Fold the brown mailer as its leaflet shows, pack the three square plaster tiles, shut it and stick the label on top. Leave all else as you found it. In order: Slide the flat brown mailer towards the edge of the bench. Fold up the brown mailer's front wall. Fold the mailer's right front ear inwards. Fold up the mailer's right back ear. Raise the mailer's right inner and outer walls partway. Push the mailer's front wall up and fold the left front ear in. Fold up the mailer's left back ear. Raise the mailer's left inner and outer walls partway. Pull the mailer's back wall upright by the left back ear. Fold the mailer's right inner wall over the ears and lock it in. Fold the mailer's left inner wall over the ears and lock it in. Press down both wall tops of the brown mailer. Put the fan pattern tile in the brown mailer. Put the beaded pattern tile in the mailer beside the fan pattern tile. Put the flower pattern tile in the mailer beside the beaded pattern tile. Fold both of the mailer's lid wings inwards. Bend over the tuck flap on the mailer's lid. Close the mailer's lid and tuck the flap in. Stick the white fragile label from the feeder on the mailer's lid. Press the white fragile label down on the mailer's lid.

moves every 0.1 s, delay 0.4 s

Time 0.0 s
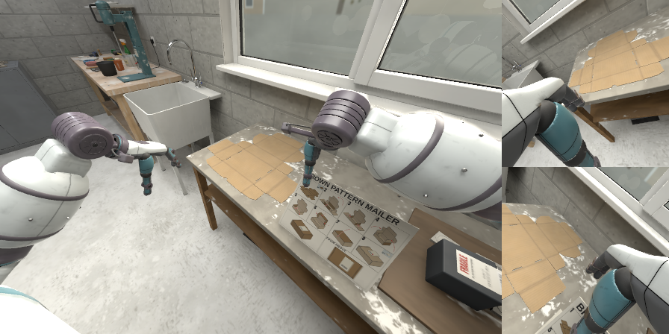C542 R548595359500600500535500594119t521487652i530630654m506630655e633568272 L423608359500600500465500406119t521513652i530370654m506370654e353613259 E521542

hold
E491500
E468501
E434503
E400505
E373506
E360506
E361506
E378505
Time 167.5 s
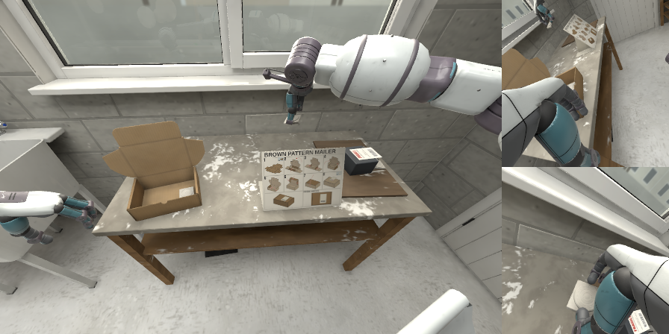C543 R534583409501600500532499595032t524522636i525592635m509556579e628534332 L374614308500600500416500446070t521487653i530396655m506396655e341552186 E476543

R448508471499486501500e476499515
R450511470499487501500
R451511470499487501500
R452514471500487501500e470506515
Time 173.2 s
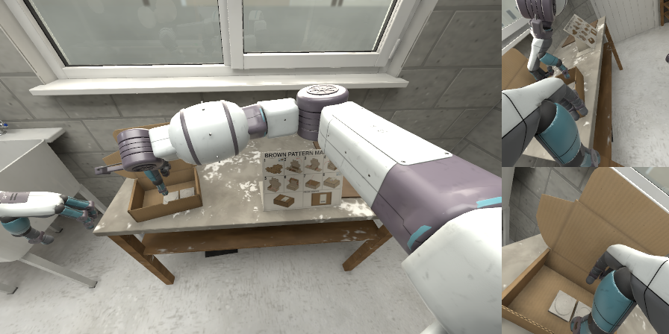C543 R426618359499600501468499595046t522513652i521603654m509555592e549551356 L374615308500600500416500446070t521487653i530396655m506396655e341552186 E476543

R551482514e557486491
R549473516e553483489
R544463517500501500500e546481488
R542461517500502500500e544481486
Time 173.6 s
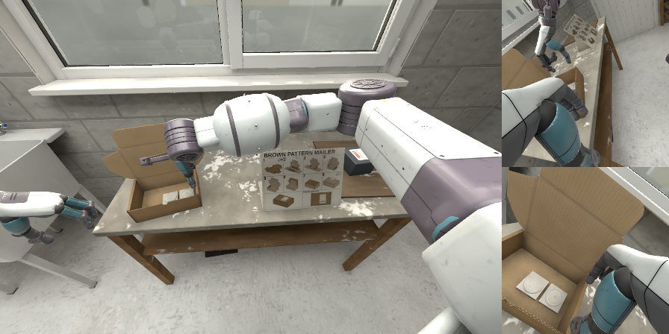C543 R449615365499600500463499593046t522513652i521603654m509555592e574548355 L374615308500600500416500446070t521487653i530396655m506396655e341552186 E476543

R541461519499502500500e540482485
R543463523499503500500e541483483
R547471526499503500500e541490481
R549474530500503500500e541492479
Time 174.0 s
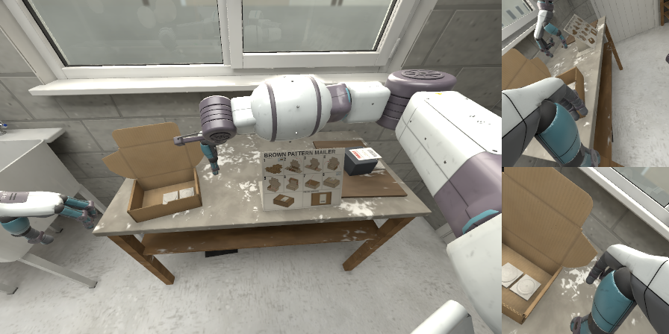C543 R468602372499600500464499593046t522513652i521603654m509555592e595541350 L374615308500600500416500446070t521487653i530396655m506396655e340553186 E476543

R552482533500503500500e541495477
R553485535500504501500e539498476
R554489535500504501500e536501476
R554493534500504501500e533501476
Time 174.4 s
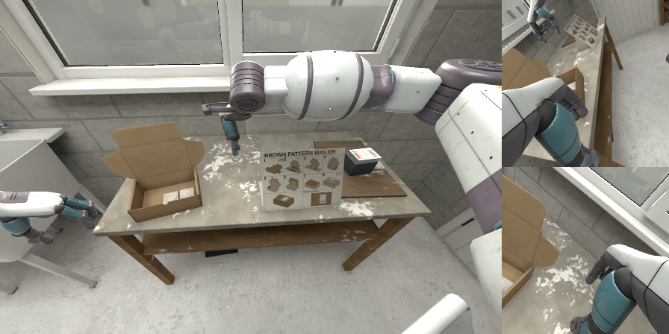C543 R487589382498600500468500595046t522513652i521603654m509555592e613536342 L374615308500600500416500446070t521487653i530396655m506396655e341552186 E476543

R555494532500504501500
R556496530500504501500
R558503526499504501500
R558504525500505501500
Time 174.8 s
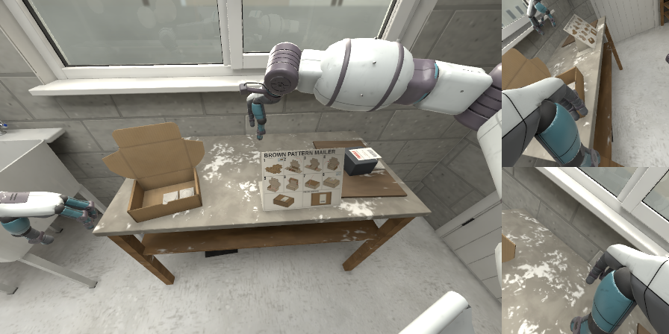C543 R509584397497600500473499596046t522513652i521603654m509555592e628536332 L374615308500600500416500446070t521487653i530396655m506396655e341553186 E476543

R558506523500505501500
R558509521500505501500e524503475
R558510520500505501500e522502475
R559511519500505501500e520501477
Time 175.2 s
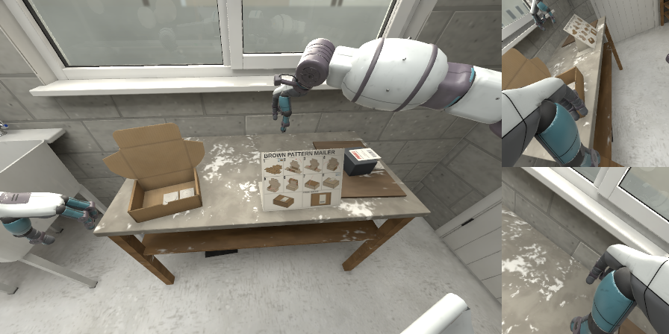C543 R533585409495600499478500598046t522513652i521603654m509555592e640538322 L374616308500600500416500446070t521487653i530396655m506396655e340553186 E476543

R559511519500505501500
R559512518500505501500
R558512515501505501500
R559513510501505501500
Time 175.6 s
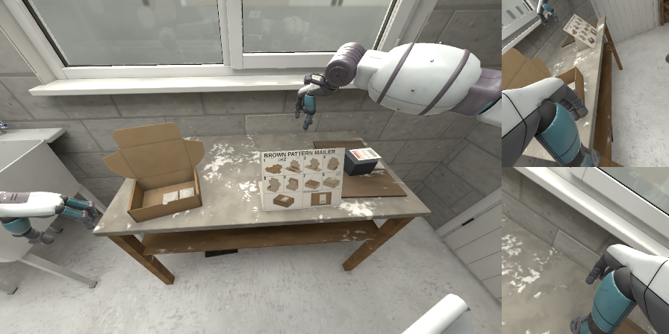C543 R557588417493600499485500599046t522513652i521603654m509555592e649539312 L374615308500600500416500446070t521487653i530396655m506396655e341552186 E476543

R558514504500504501500
R558514499500504501500
R557515494500504501500
R555515490500503501500
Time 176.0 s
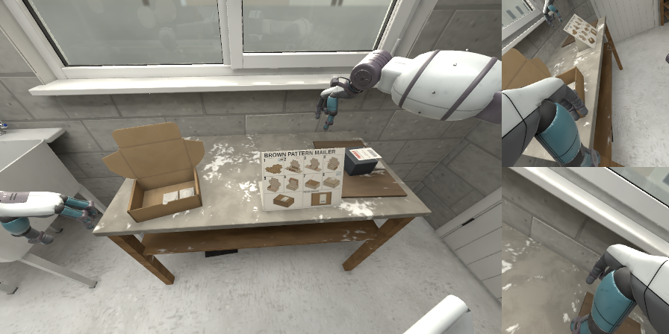C543 R581593424491600500492500600046t522513652i521603654m509555592e656540303 L374615308500600500416500446070t521487653i530396655m506396655e341552186 E476543

R554516487500503500500
R554516486500503500500
R554516485500503501500e512502472 Le500499500
R554515486500503501500e511503473
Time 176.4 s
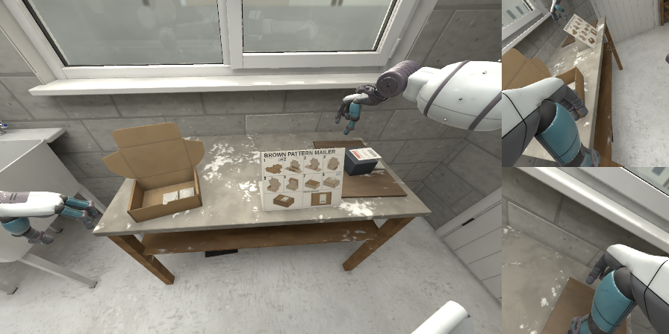C543 R605599422490599500497500600046t522513652i521603654m509555592e662541292 L374615308500600500416500446070t521487653i530396655m506396655e341552186 E476543

R553515486500503501500
R554517486500503500500
R552517486500503500500
R548519487500503501500
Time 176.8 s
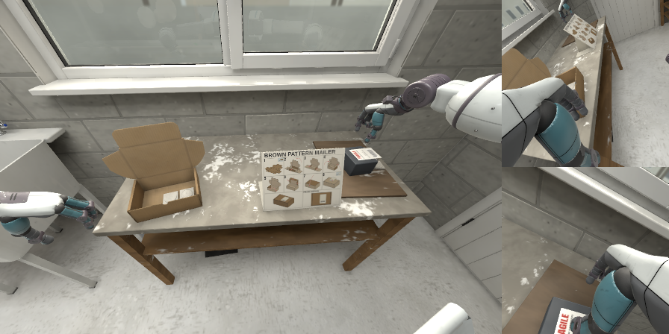C543 R627605416489599500501500600046t522513652i521603654m509555592e668542281 L374615308500600500416500446070t521487653i530396655m506396655e341552186 E476543

R534526490
R518530495500501500500e501503499
R506521498
R502508500
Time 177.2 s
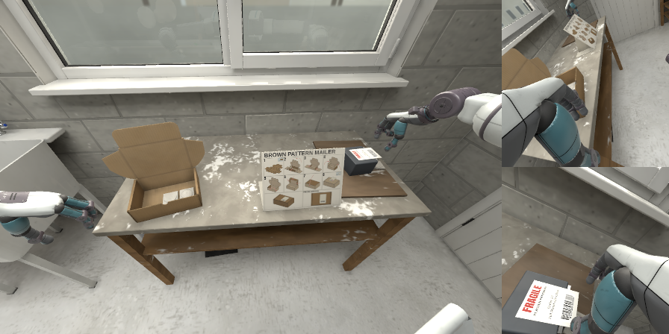C543 R649613411488599501505500600046t522513652i521603654m509555592e670541273 L374615308500600500416500446070t521487653i530396655m506396655e341552186 E476543

hold
hold
hold
hold
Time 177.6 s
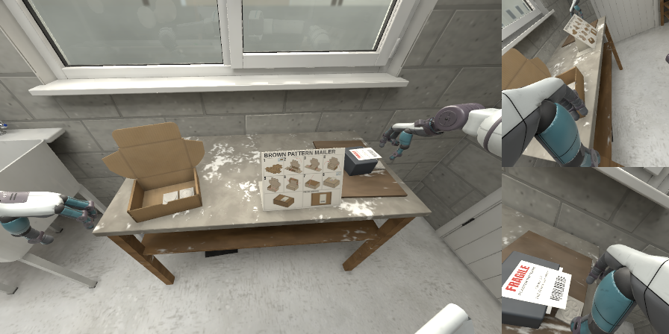C543 R653621409488599501506500600046t522513652i521603654m509555592e671542272 L374615308500600500416500446070t521487653i530396655m506396655e340552186 E476543

hold
hold
R500500500
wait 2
R499512500
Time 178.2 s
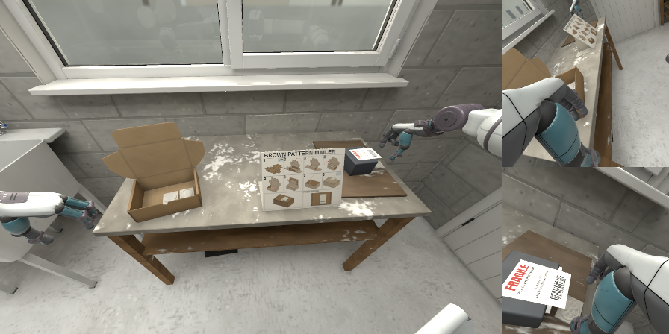C543 R654621410488599501506500600046t522513652i521603654m509555592e671542272 L374615308500600500416500446070t521487653i530396655m506396655e341552186 E476543

R499523500
R499529501
R498528502500499500500
R498528501
R498525500
R499521500
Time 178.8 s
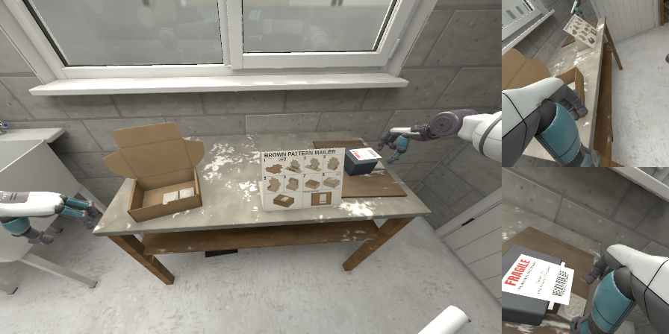C543 R653628410488599501506500600046t522513652i521603654m509555592e670542274 L374615308500600500416500446070t521487653i530396655m506396655e341552186 E476543

R498516500
R499509500
R500504499
Rt499500500
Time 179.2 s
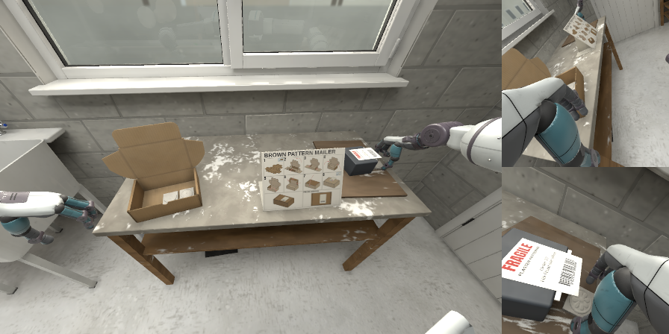C543 R652639410488599500505500600046t522513652i521603654m509555592e668542278 L374615308499600500416500446070t521487653i530396655m506396655e341552186 E476543

Ri500500499
Rt499500499i500499497
R500504500t500504494i501495492
R500506500t500504493i501495492
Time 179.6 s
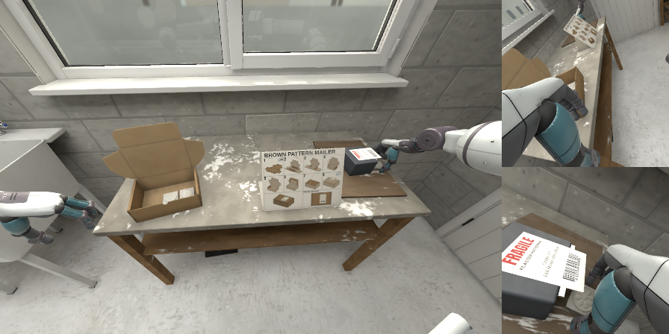C543 R652641410488599501505500600046t522513652i521603654m509555592e668542279 L374615308500600500416500446070t521487653i530396655m506396655e341552186 E476543

R500508500i501496492
R501507500t501504493i501496492
R500507500t502506490i502496492
R500507501t502506490i502496493
Rt501504494i500499499
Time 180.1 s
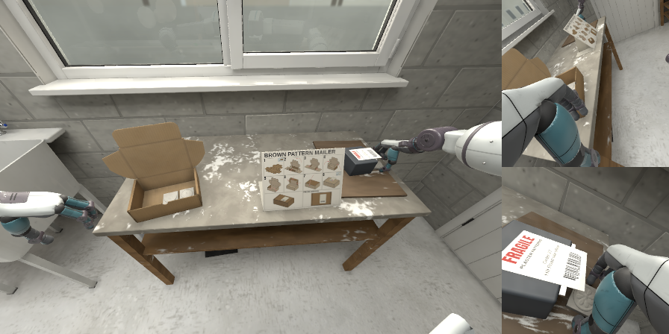C543 R652642410488599500505500600039t522516646i522597645m509555592e668542280 L374615308500600500416500446070t521487653i530396655m506396655e341552186 E476543

Rt500501503i500498502
R500500500t499502504i500496502m500500497
Ri500496500m500499496
Rt500503499i501496497
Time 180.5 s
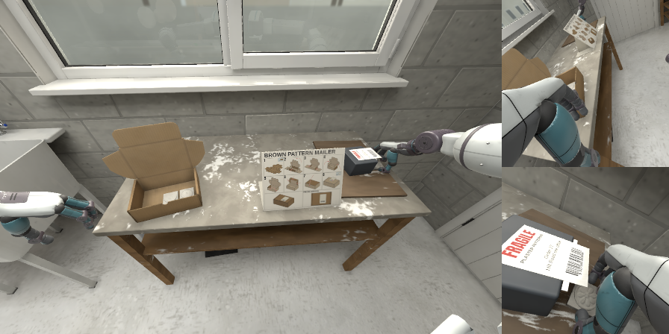C543 R652645410488599500505500600032t524522636i524594636m509555592e668543280 L374615308500600500416500446070t521487653i530396655m506396655e340552186 E476543

R501499500m500500496
R501495500i501496498m500500496
R503488500
R506482500e503502492 Le500499500
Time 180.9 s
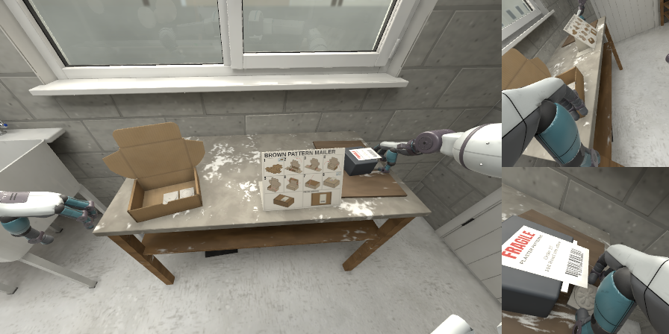C543 R652644410488599501505500600031t523522639i524593638m509554589e668543281 L374615308500600500416500446070t521487653i530396655m506396655e341552186 E476543

R513476501t500504499m500501498
R517472502i500496499m500501497
R514466501t500505499m500500497
R505458501i500495498m500500497
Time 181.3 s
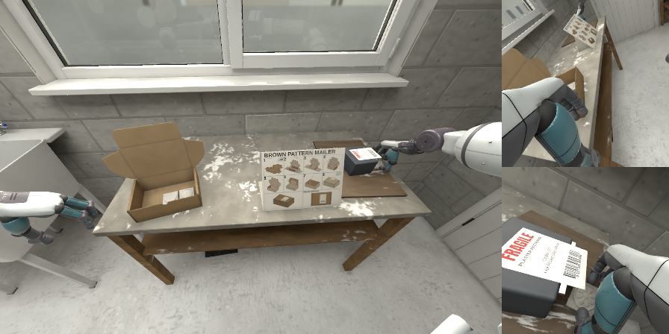C543 R653641410488599501505500600030t524523638i525592636m509554585e668543278 L374615308500600500416500446070t521487653i530396655m506396655e340552186 E476543

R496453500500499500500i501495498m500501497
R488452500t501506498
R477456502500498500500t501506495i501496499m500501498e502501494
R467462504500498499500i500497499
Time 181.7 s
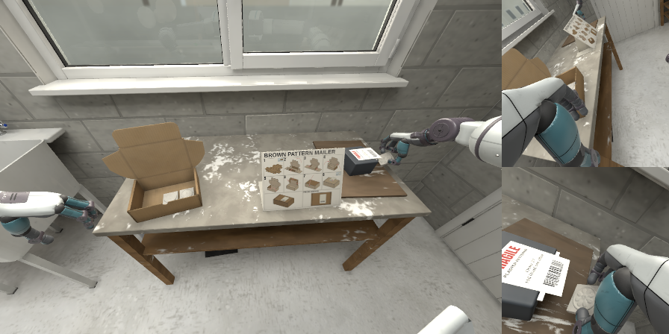C543 R658628411488599501505500600031t523522638i524592636m509555582e670542274 L374615308500600500416500446070t521487653i530396655m506396655e340552186 E476543

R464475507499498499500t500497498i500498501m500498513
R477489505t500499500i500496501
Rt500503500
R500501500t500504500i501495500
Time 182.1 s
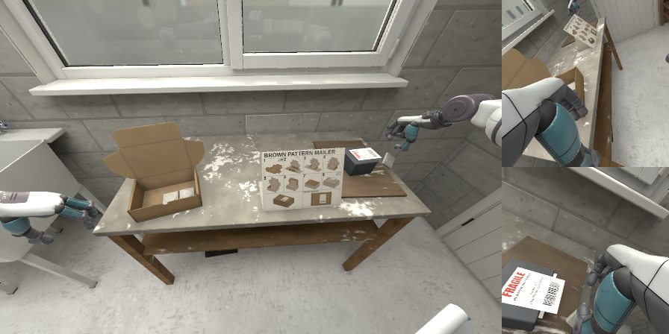C543 R652610411488599501503499600022t524529634i525586634m509556579e671542272 L374615308500600500416500446070t521487653i530396655m506396655e341552186 E476543

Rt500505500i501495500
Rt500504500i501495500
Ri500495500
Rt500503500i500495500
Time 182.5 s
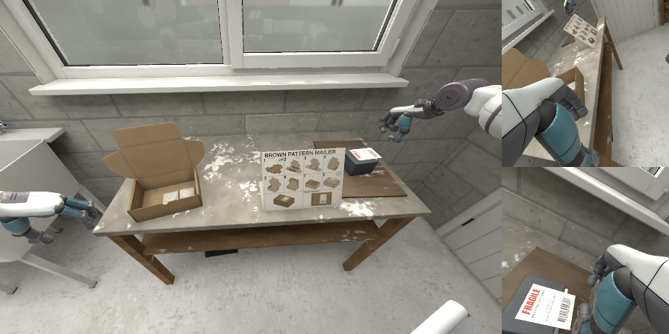C543 R644605412489599500502500600018t524530633i526582635m509554592e670541274 L374615308500600500416500446070t521487653i530396655m506396655e341552186 E476543

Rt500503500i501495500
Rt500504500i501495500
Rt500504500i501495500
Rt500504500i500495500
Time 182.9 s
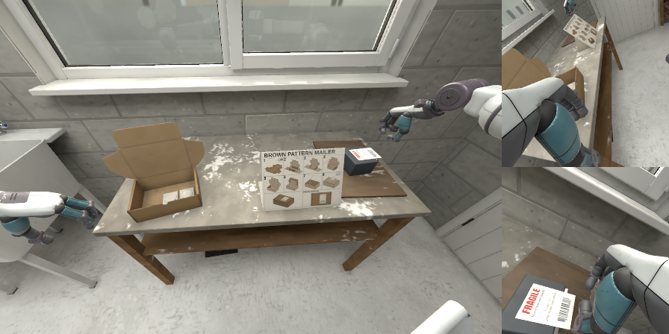C543 R644605412489599500502500600010t524535633i526576635m509554592e670541274 L374615308500600500416500446070t521487653i530396655m506396655e341552186 E476543

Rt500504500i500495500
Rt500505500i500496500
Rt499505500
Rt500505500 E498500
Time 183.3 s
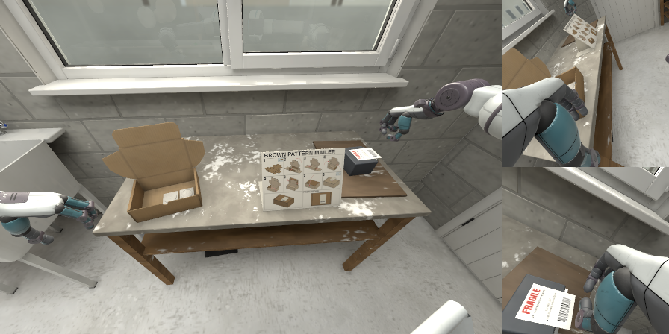C543 R644605412489599500502500600002t524539633i528570635m509554592e670541274 L374615308500600500416500446070t521487653i530396655m506396655e340552186 E476543

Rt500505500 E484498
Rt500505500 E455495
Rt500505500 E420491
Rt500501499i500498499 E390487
